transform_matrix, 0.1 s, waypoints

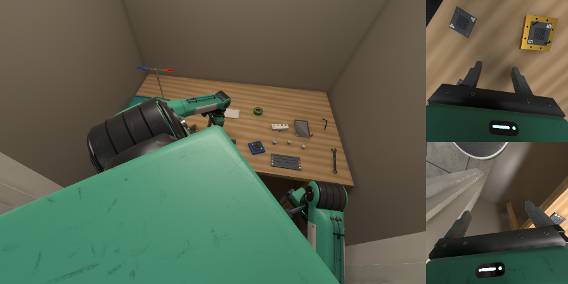R 419 67 1017, 0 0 -100, 0 100 0, 110. L 405 655 877, -27 3 -96, 12 99 0, 60. Camera 90 68 1682, 28 51 -81, 88 -48 0
right matrix: -1.000 0.001 -0.002 0.419 0.001 1.000 -0.002 0.067 0.002 -0.002 -1.000 1.017; gripper: 0.110
left matrix: -0.957 0.115 -0.265 0.405 0.112 0.993 0.028 0.655 0.267 -0.003 -0.964 0.877; gripper: 0.060

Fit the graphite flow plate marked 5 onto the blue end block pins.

right matrix: -1.000 0.001 -0.001 0.419 0.001 1.000 -0.001 0.066 0.001 -0.001 -1.000 1.017
left matrix: -0.961 0.065 -0.267 0.338 0.065 0.998 0.012 0.730 0.267 -0.006 -0.964 0.877
